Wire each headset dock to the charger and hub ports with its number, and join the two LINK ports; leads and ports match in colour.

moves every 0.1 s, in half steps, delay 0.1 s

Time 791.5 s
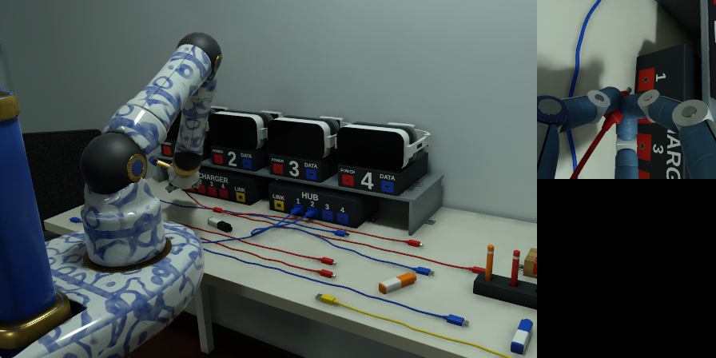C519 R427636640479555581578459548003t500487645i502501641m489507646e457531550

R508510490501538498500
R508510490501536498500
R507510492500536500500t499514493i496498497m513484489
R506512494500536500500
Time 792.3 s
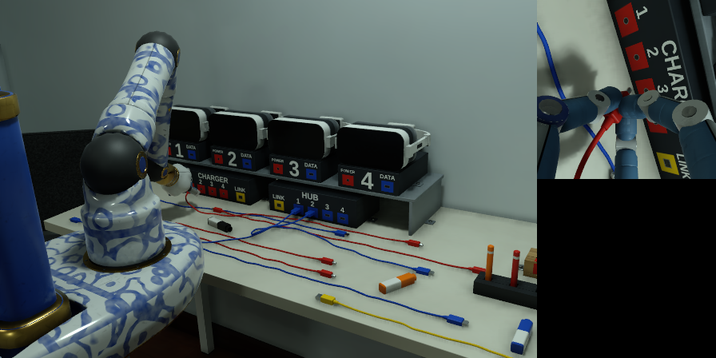C519 R434639637524553582591458500003t500487646i502501640m488506646e436532556

R507514504500536500500
R506516506500536500500t499513493i498498499
R509516511500532500500t499511494i501500501m511486491
R518524521500520500500t499513493i499499499m513484489
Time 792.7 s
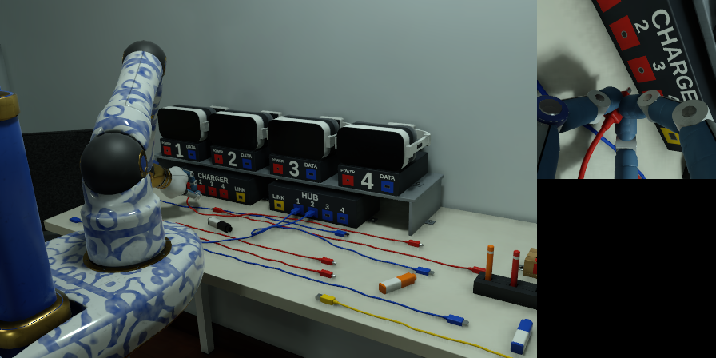C519 R436641638545552572587458476003t500487645i502501641m488506646e429538559

R526530530t499510495i503501502m510488493
R518520521t499510495
R506506508t499512493i501500500m511487491
Rt499510495i496499498m512489492
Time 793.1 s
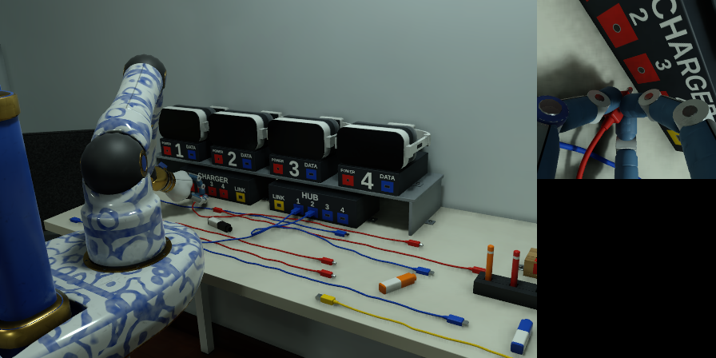C519 R441646643550552570586458470004t500487645i504501642m488507646e430544561

Rt499506497i500501500m507493495
R500500500t499505498i503502502m505492496
R503500505t499507497i502501501m507491495
R507498511t500506497m507492495
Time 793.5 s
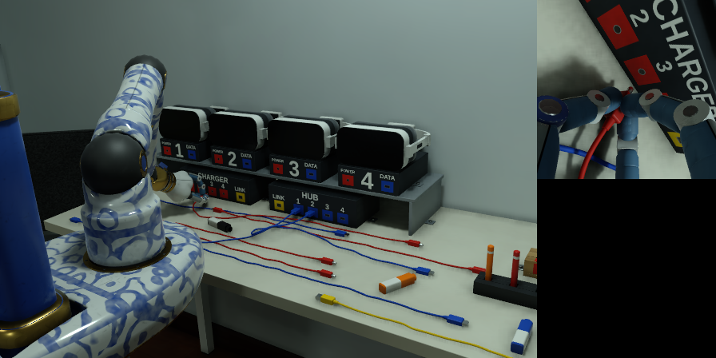C519 R441646643549552570586458471005t500487646i504502642m489507646e430544561

R508498513
R508496513
R508498513m506492496
R508498513
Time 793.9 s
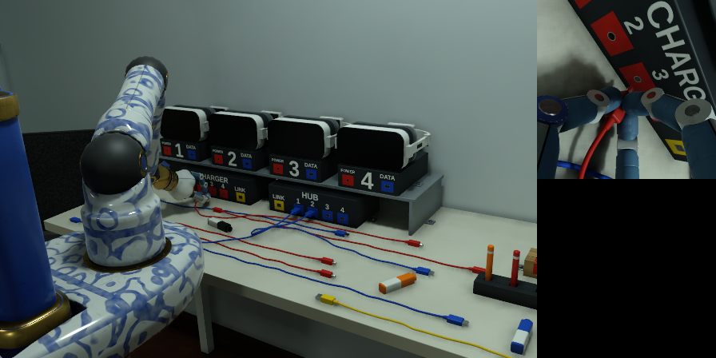C519 R442646646549552570586458471005t500487646i505503643m489508646e431545561

R508498509
R506498506
R504500506
R504500506
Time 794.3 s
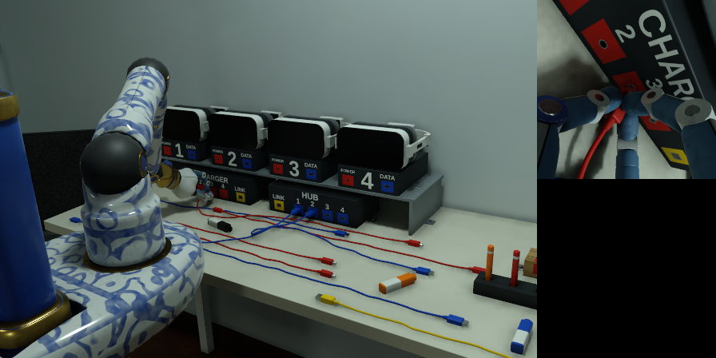C519 R443645648549552570586458471005t500487645i505503642m489508646e431545561

R506500506t500507496i498499498m508491494
R508500507t499509495i496498497m509490493
R510502509t499510495i494497497m511489493
R510502509t499511495i495497497m511488492
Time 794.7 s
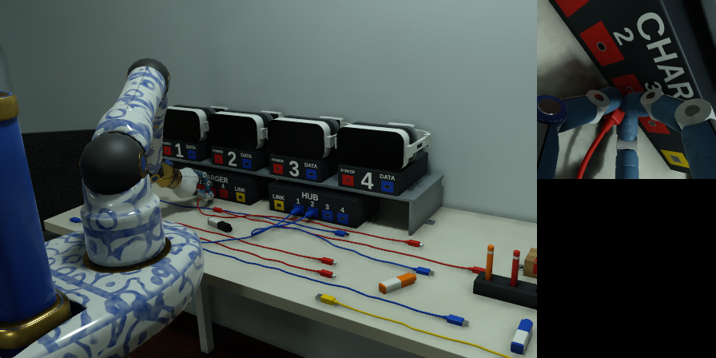C519 R444646648549552570586458471004t500488645i503502641m489507645e431546561

R510502508t499512494i494496496m513487491
Rt499513493i493496495m514486490
Rt499513493m514487490
Rt499513494
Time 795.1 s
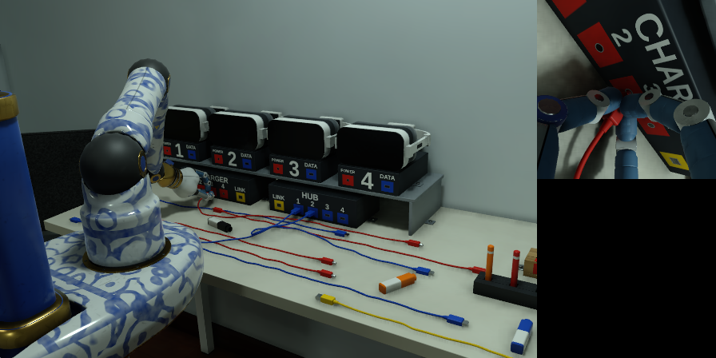C519 R444646649549552570586458471003t500488645i503501641m488506645e432546561

Rt499515492i490495493m517486488
R508502507t499517490i488493491m519484486
R510502509t499517490
Rt499517490m520484486
R511504510t499517491i488493491
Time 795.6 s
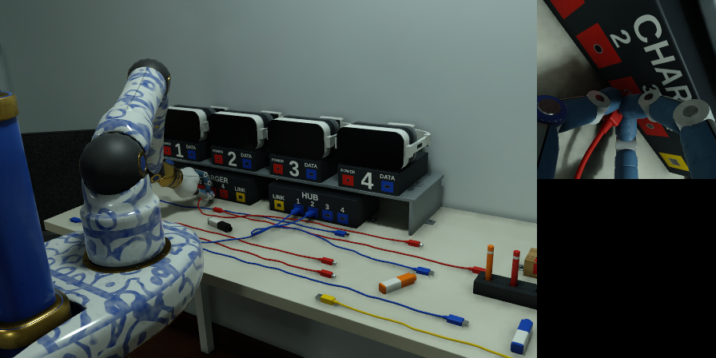C519 R444645649549552570586458471003t500488645i502501640m488506645e432546561

hold
hold
R512504508
hold
R511506510
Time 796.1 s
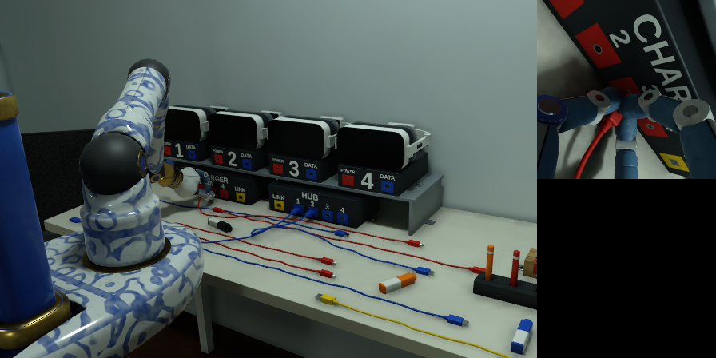C519 R445645649549552570586458471003t500488645i502501640m489506645e432546561

hold
R509506511i487493491m523487484
R509504511
hold
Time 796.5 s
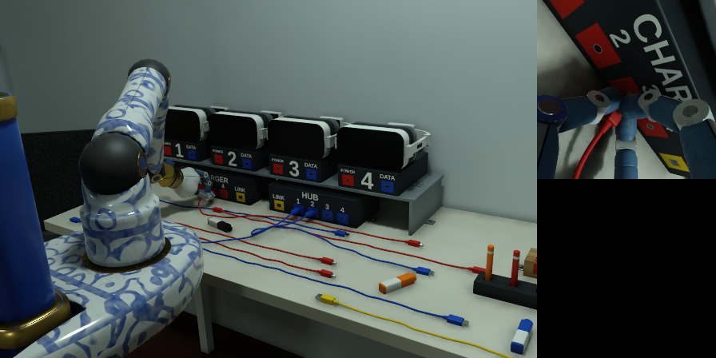C519 R444646649549552570586458471003t500488645i502501640m489506645e432546561

R512504508
R509504505
R506504502t500513493i490495493m517489489
R506504502t500504498i496498498m506496497
